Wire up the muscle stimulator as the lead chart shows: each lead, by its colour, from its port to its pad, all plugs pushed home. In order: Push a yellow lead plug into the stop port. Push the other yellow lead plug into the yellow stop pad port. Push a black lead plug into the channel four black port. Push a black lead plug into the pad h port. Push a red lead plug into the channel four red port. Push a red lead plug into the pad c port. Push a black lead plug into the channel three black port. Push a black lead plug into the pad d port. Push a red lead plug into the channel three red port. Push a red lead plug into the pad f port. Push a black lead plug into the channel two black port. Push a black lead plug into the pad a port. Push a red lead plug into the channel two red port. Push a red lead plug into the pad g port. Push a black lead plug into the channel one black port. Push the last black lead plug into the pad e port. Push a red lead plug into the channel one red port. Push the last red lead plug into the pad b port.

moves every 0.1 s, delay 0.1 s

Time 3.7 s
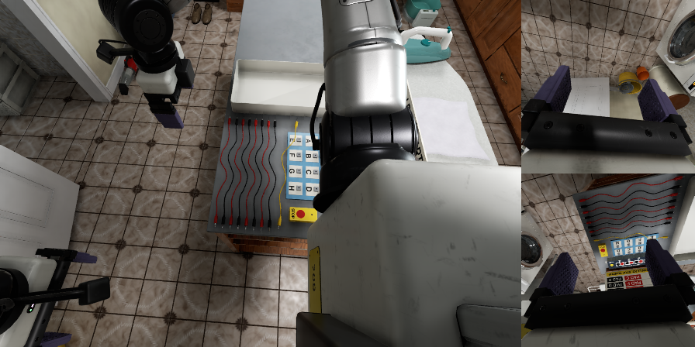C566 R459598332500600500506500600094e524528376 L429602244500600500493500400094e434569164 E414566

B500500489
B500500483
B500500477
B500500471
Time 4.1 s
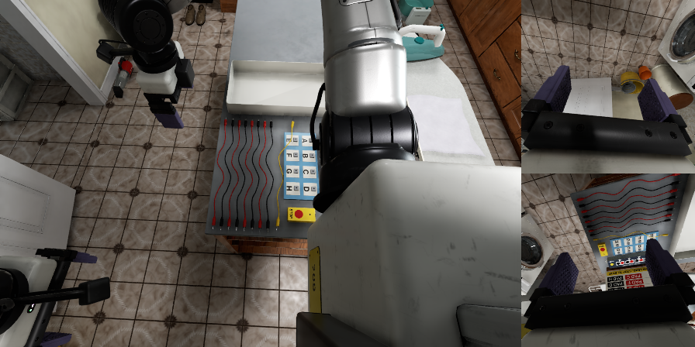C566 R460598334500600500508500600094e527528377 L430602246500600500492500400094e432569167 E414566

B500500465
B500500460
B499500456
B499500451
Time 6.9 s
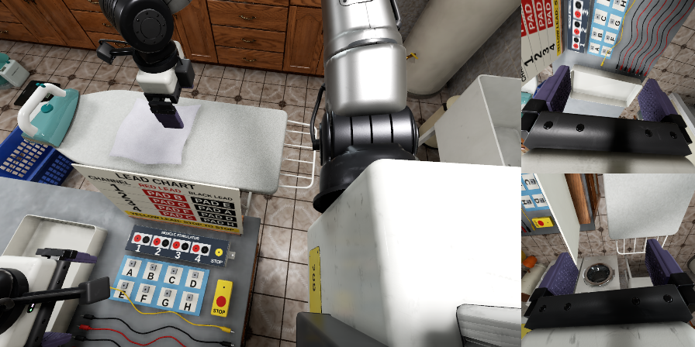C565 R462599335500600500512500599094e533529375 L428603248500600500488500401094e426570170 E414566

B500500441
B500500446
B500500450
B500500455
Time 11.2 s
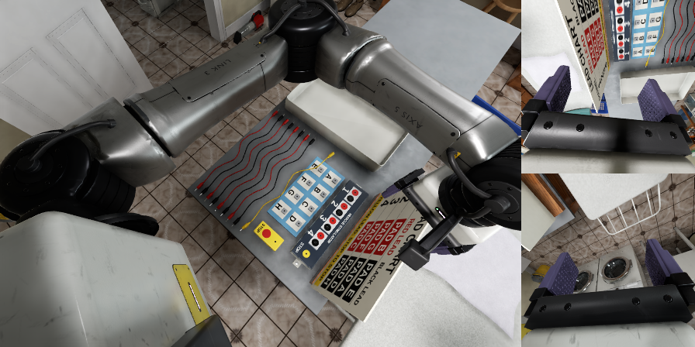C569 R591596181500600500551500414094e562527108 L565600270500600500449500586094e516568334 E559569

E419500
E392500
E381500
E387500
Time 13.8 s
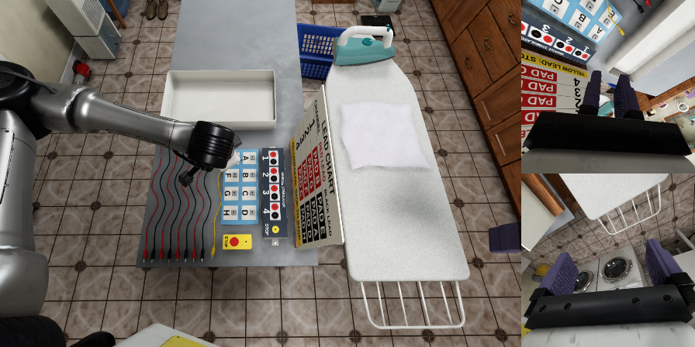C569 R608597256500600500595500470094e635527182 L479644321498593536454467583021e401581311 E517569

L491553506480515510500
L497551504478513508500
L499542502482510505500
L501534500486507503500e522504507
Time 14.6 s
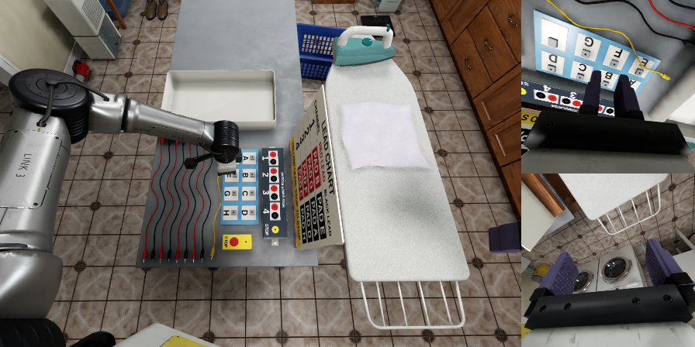C569 R608596256500600500595500470094e635527182 L475679324486599497483501599021e416586315 E517569

L500508500
hold
hold
hold
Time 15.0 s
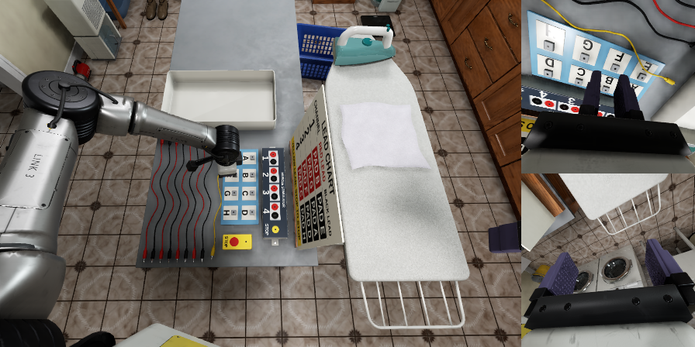C569 R608597256500600500595500470094e635527182 L475682324486599497483500599021e417587315 E517569

hold
L503501498499497498500
L507503495497492496500
L511506491495486493500e499504499
L517507488493479489500e499504499
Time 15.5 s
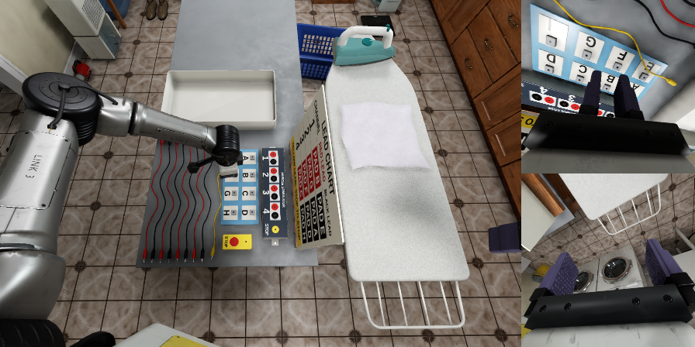C569 R608597256500600500595500470094e635527182 L477683322491599493474504597021e416589315 E517569

L523506486491473487500e496507497
L528505486488467485500e496511496
L532503489485461483500e495512495
L534501495482456483500e494513494
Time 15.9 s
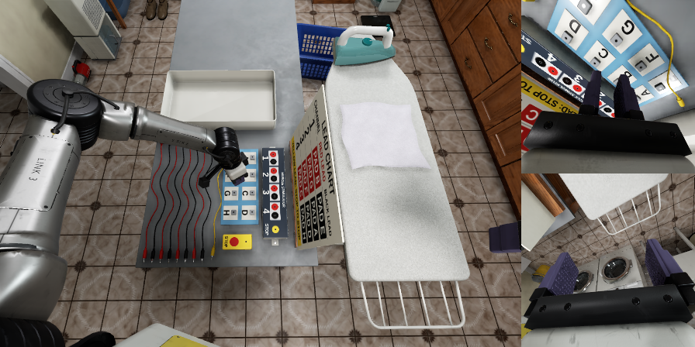C569 R608597256500600500595500470094e635527182 L488685316518596479438527574021e415593314 E517569

L535498501480451482500e495515494
L534496510478446482500e493515493
L529494520475443482500e493516492
L523494530473441482500e492517491
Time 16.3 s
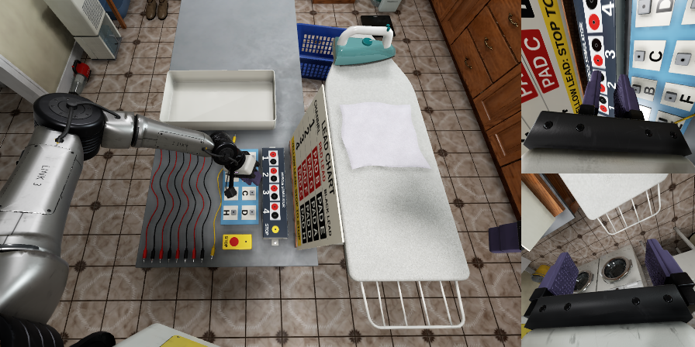C569 R608597256500600500595500470094e635527182 L503684318559579481420560500021e413599311 E517569

L513496538472440483500e492517491
L501500545472440483500
L489503548473441483500
L478508547475443483500
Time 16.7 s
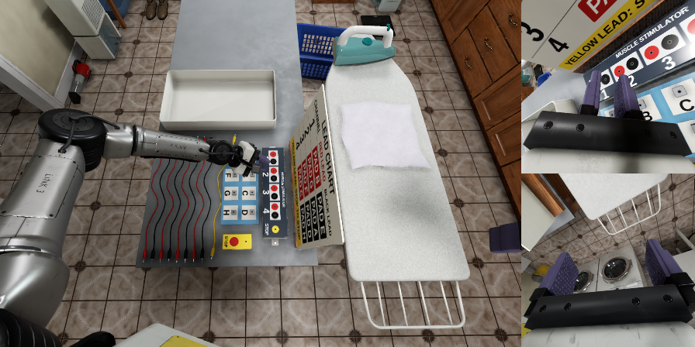C569 R608596256500600500595500470094e635527182 L507683336578560517475555421021e410605307 E517569

L469512543478445484500
L462515537480448485500
L459516531483453487500
L459516523486459489500e495508493
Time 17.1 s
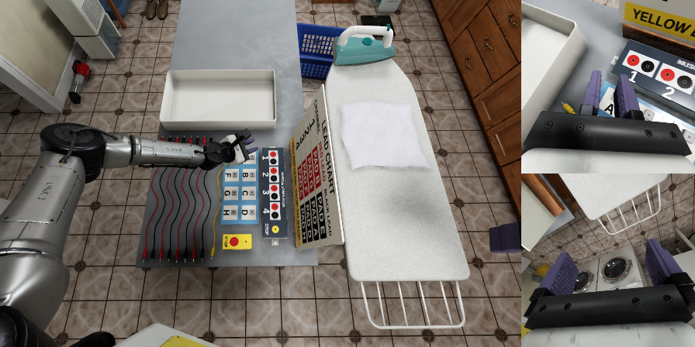C569 R608596256500600500595500470094e635527182 L493689354561555557555523419021e407611303 E517569

L461515516489464491500e497505495
L467513511492471493500e497505495
L474510507494478495500e498505496
L483507503497486497500e499503497
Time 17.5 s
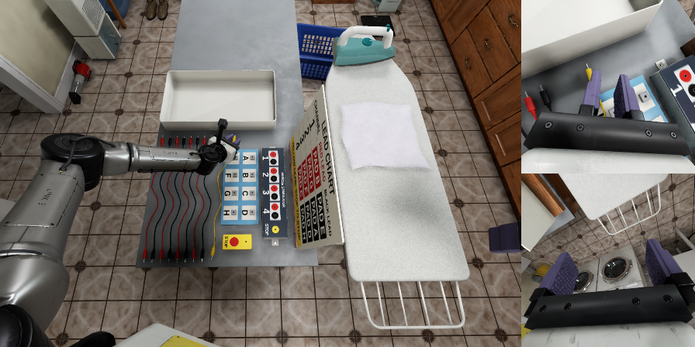C569 R608597256500600500595500470094e635527182 L477695360536559572589503454021e405614301 E517569

L492503501499493499500
hold
hold
hold
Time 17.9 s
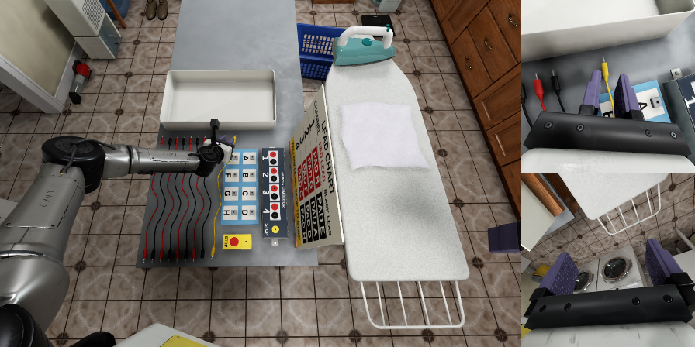C569 R608597256500600500595500470094e635527182 L474697361530560574593500463021e405614300 E517569

hold
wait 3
L504503509
L507507518
L509518522500499500500
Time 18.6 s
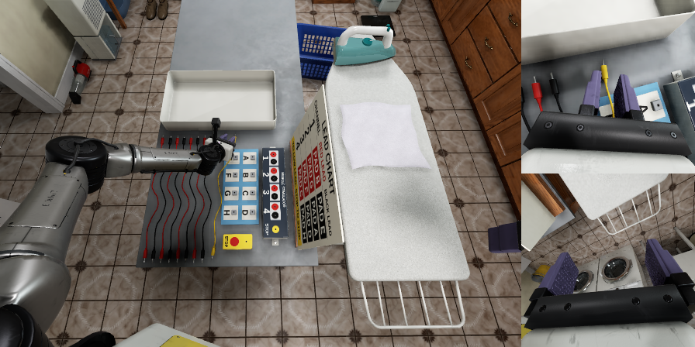C569 R608597256500600500595500470094e635527182 L476698365530560574593500462021e409615301 E517569

L508529520
L505527511
L502517505
L499509502
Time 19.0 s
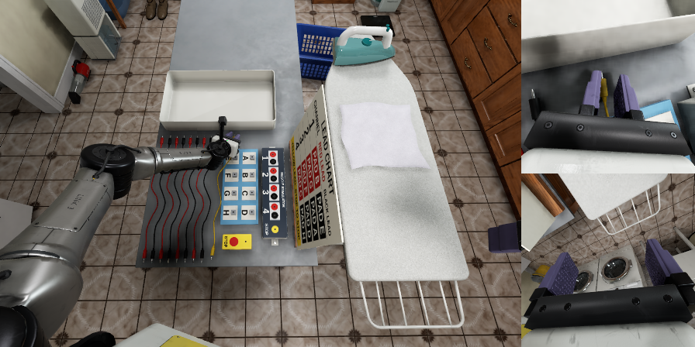C569 R608597256500600500595500470094e635527182 L478708371529560574593500463021e420623299 E517569

L499505500
hold
hold
L500500500500500500479
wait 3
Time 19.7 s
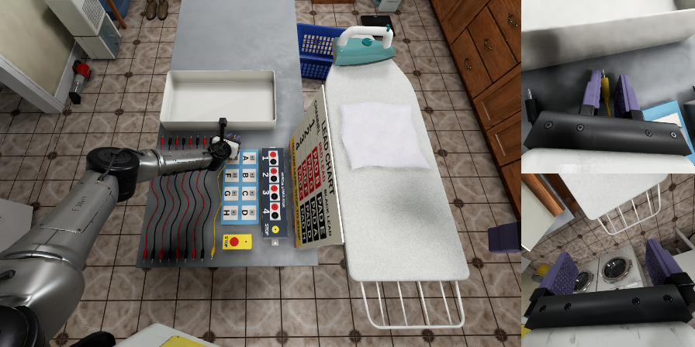C569 R608597256500600500595500470094e635527182 L478709371529560574593500463021e421624299 E517569

hold
hold
hold
hold
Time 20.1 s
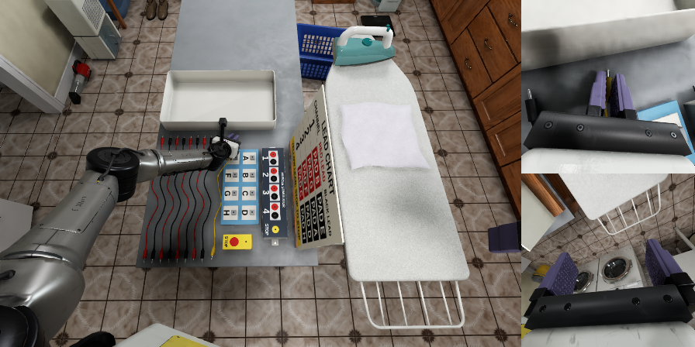C569 R608597256500600500595500470094e635527182 L478709371529560574593500463010e421624299 E517569

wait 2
L500490499499499499500
L501479498497498497500
L502468494493496493500
L506461485488494490500
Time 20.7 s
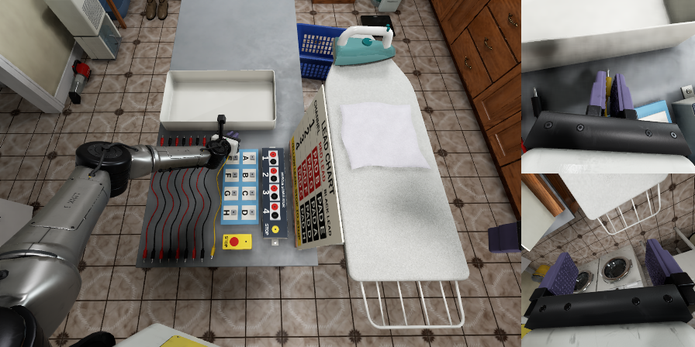C569 R608597256500600500595500470094e635527182 L479701369530562572594493467010e414617302 E517569

L510458476484493488500
L514458468482492487500
L517463462480492487500
L519468458477492487500
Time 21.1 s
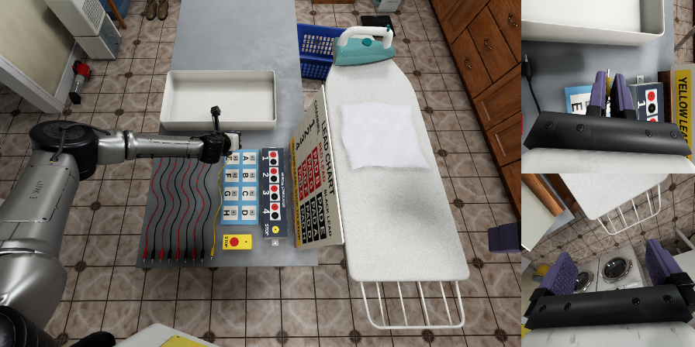C569 R608597256500600500595500470094e635527182 L484683356535574558594469483011e404604305 E517569

L520473455476492488500e492478506
L520477453476493490500
L521482452475493491500
L522485451474493492500
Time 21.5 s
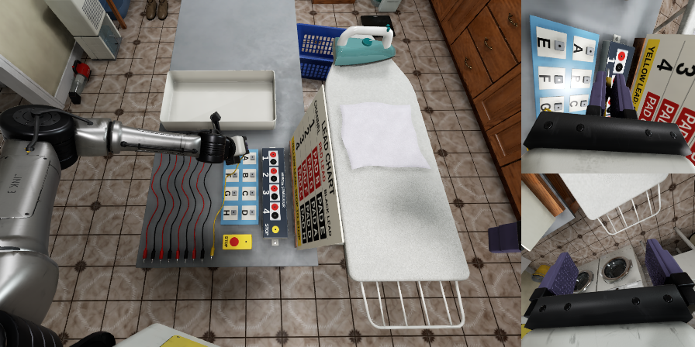C569 R608597256500600500595500470094e635527182 L493673335542584533588453509010e401597307 E517569

L523488449473493494500
L524491448473493496500
L524494447473493497500
L523498446473492499500
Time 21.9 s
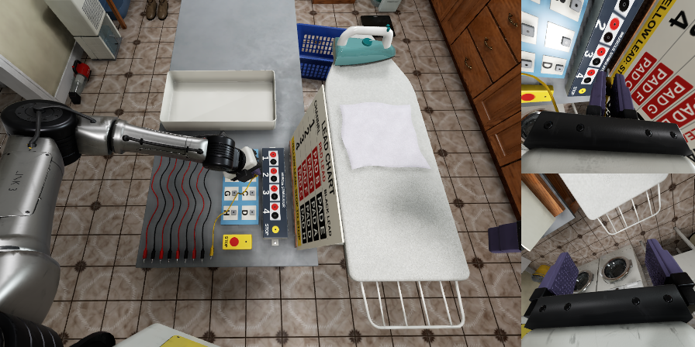C569 R608597256500600500595500470094e635527182 L502668313546589503582456537010e405597309 E517569

L523504446474492500500
L523511447475492502500
L521524451476492503500
L517535459478491504500e524530493
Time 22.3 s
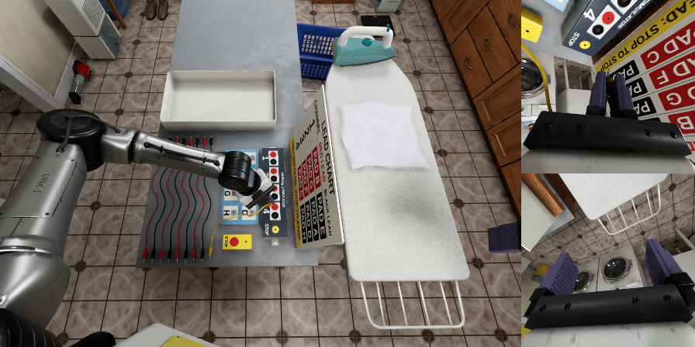C569 R608597256500600500595500470094e635527182 L512674290545586475577477560010e415607308 E517569

L511540471481492504500e520528491
L506539483486494503500
L502532492492496502500
L501524496496497502500
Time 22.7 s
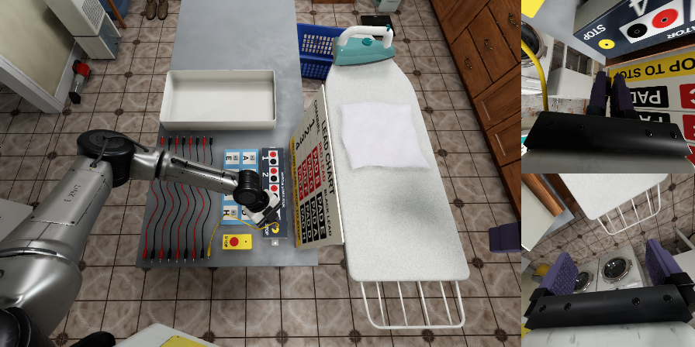C569 R608597256500600500595500470094e635527182 L515690280544581461571496570010e421617304 E517569

L500516500498499501500
L500510500
hold
hold
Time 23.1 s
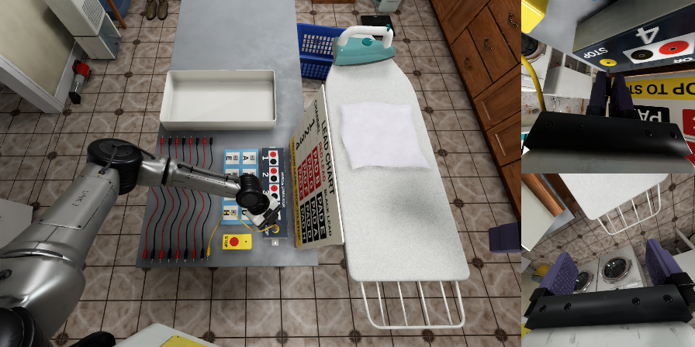C569 R608597256500600500595500470094e635527182 L515695280543580459570498571010e423620302 E517569

hold
hold
hold
L499502501
L498504502
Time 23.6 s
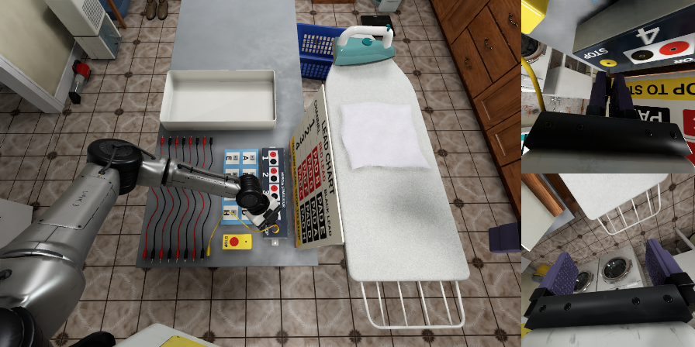C569 R608597256500600500595500470094e635527182 L515695280543580460571498571010e423620302 E517569

L498505501
L499505500
L500505500
L500505500
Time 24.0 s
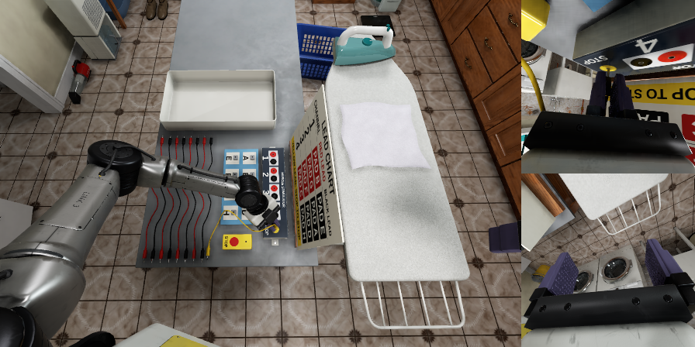C569 R608597256500600500595500470094e635527182 L515697280543580459571498571010e423621301 E517569

L500506501
L500507501
hold
hold
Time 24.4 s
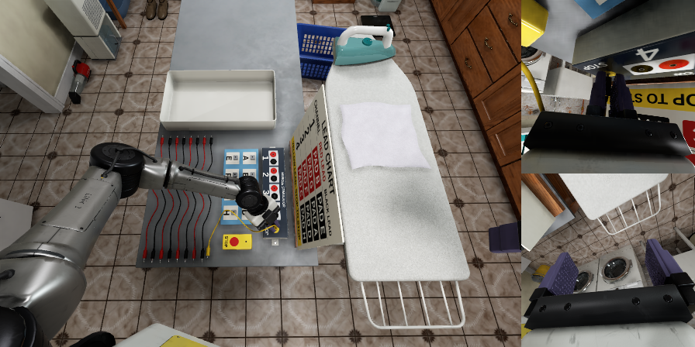C569 R608597256500600500595500470094e635527182 L515699280544580459571498571010e423622301 E517569

hold
L500502501
L500500501501500500514
L500500501501500500507
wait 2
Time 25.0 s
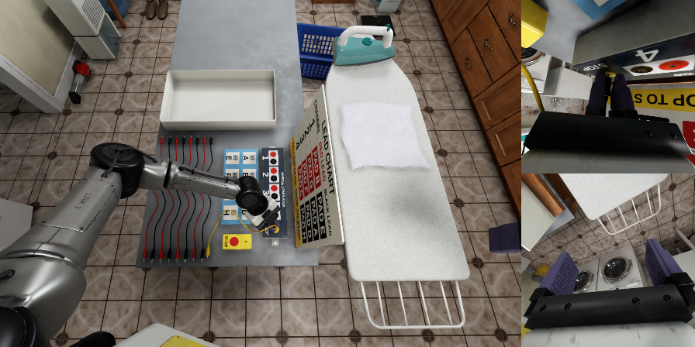C569 R608597256500600500595500470094e635527182 L515699281544580459571497571021e423622301 E517569

hold
hold
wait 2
L499500499504501506500
L499500500507501511482
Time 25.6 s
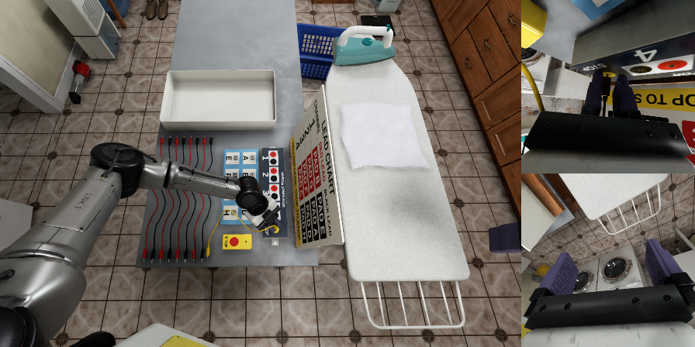C569 R608597256500600500595500470094e635527182 L514699281542581460571498571017e424621302 E517569

L501499501505501507500
hold
hold
hold
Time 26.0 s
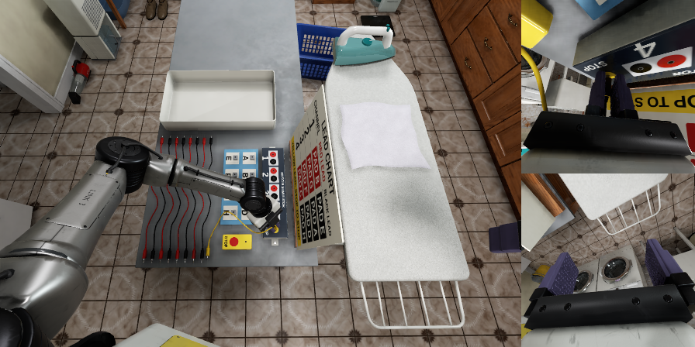C569 R608597256500600500595500470094e635527182 L515699280535587465572500570011e427620303 E517569

hold
hold
L499500500500500501500
hold
hold
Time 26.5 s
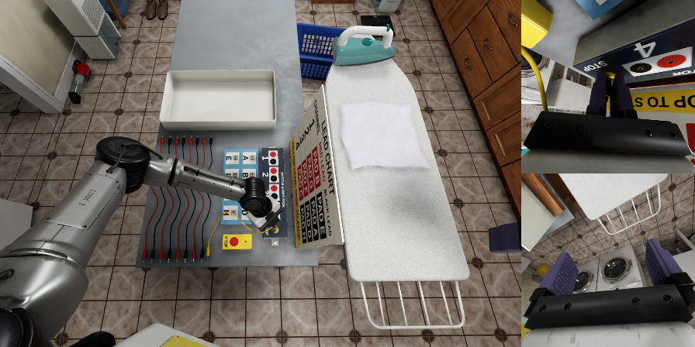C569 R608597256500600500595500470094e635527182 L515699280534587465572500570010e427620303 E517569

L499503500
L499505500
L499508500e503501500
L499509500
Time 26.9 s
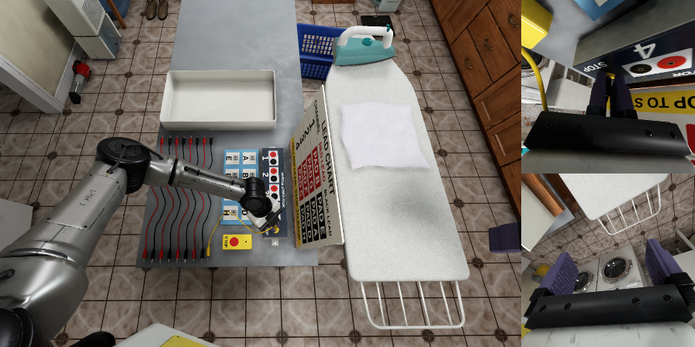C569 R608597256500600500595500470094e635527182 L515700281535587464572500570010e427620303 E517569

hold
hold
L499502500
L499499500
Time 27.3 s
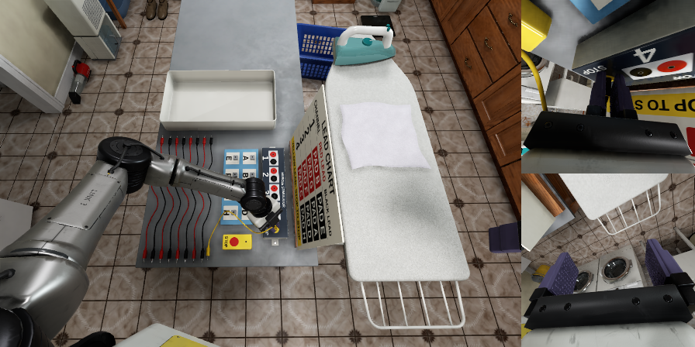C569 R608597256500600500595500470094e635527182 L515700281535587464572500570010e427620303 E517569

hold
hold
L499499500500500500514
L499499500500500500510
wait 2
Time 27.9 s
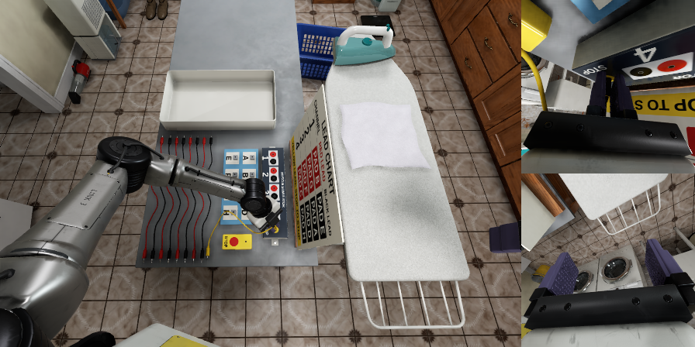C569 R608596256500600500595500470094e635527182 L515700280535587465572500570010e427620303 E517569

hold
hold
L500498500
L497490503
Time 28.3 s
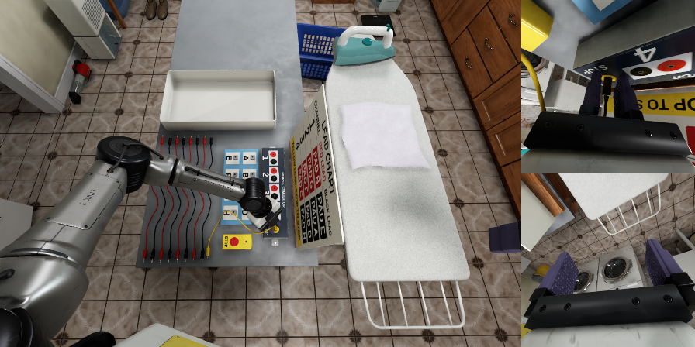C569 R608596256500600500595500470094e635527182 L514700281534587465572500570020e427620303 E517569

L494480506
L490470510499498502500
L487463511498495505500
L485463509495489511500e489474512
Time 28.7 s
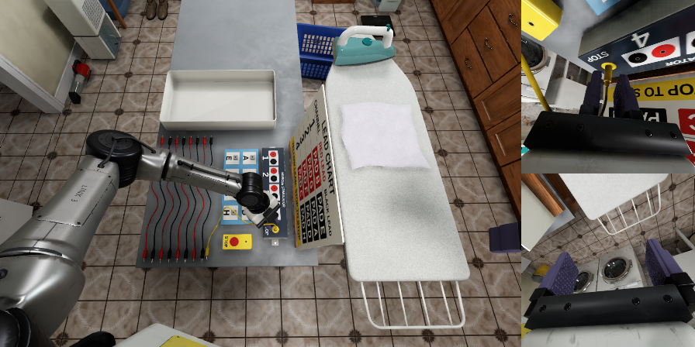C569 R608596256500600500595500470094e635527182 L511689284533587465570502571020e421612307 E517569

L485467506493484517500
L484470505492482520500
L482473503491482520500
L478480499491482520500
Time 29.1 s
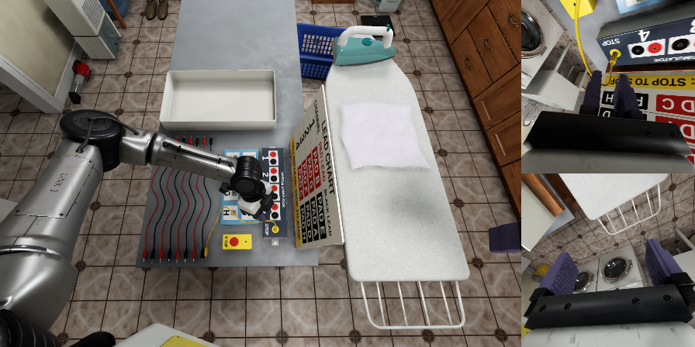C569 R608597256500600500595500470094e635527182 L504675287520591462548525584020e418602311 E517569

L475486496492481520500
L473493493492481520500
L473499491492482520500
L475503490492482519500
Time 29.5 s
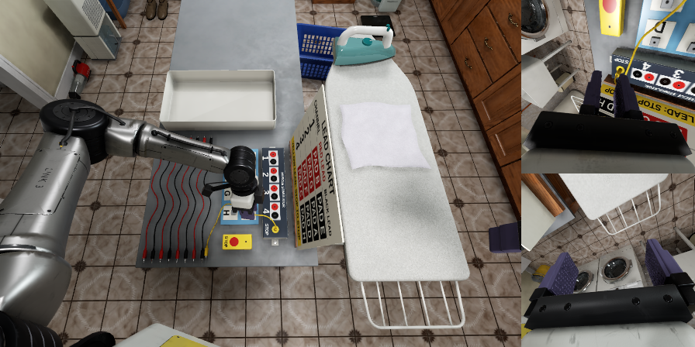C569 R608597256500600500595500470094e635527182 L493669285504589455511545589020e414599311 E517569

L477505490492482519500e494500498
L478507490491482520500e495501498
L479508490492481520500e495503497
L479509489492481520500e494505496
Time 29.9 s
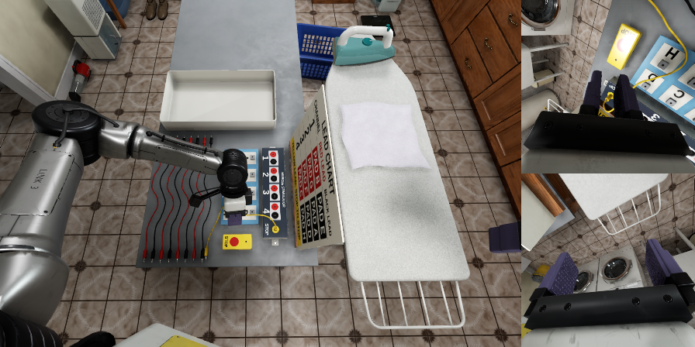C569 R608597256500600500595500470094e635527182 L482672280493582443472553580020e411600310 E517569

L480510489492482519500e494505496
L481511490492482519500
L481512490492481520500
L482513490492481520500
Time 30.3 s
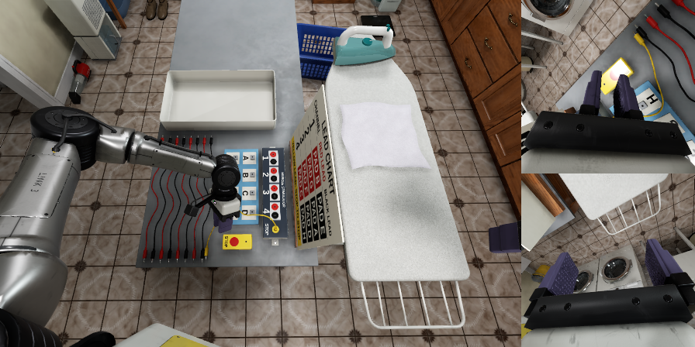C569 R608597256500600500595500470094e635527182 L474677276488571431436547560020e408603308 E517569

L483514491492482519500
L483517491492482519500
L484519491492482519500
L485522492492482520500
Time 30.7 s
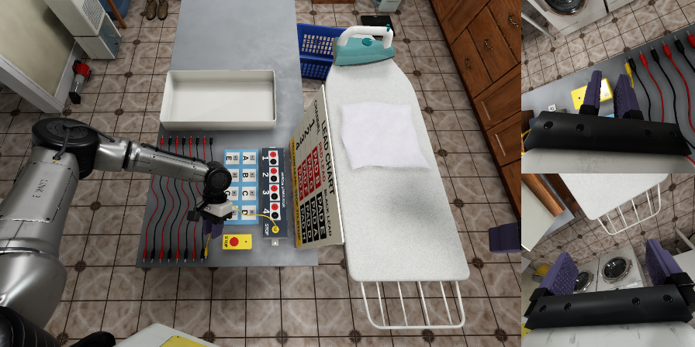C569 R608597256500600500595500470094e635527182 L466684271490558420410529533020e405608304 E517569

L487525493493482519500
L490525494494484517500
L493524494495487514500e505514493
L496523496497492508500e507513495
